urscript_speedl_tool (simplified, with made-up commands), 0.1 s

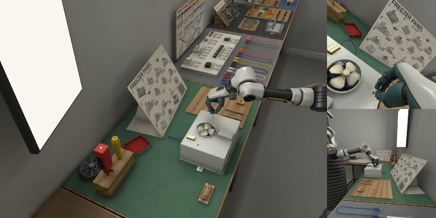R 204 797 924, 0 100 0, -89 0 45, 0, tips 15 40 124, 24 55 126, 6 55 125, -10 41 63, -21 40 57. Base. Camera 927, -2 64 76, 100 3 0

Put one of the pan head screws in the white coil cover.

speedl(in_tool([-0.010, 0.009, 0.047, 0.00, 0.00, 0.00]), a=5)
rq_move(254)
set_thumb([0.000, 0.000, 0.000])
set_index([0.000, 0.000, 0.000])
set_middle([0.000, 0.000, 0.000])
set_ring([0.000, 0.000, 0.000])
set_little([0.000, 0.000, 0.000])
set_base([0.000, 0.000, 0.00])
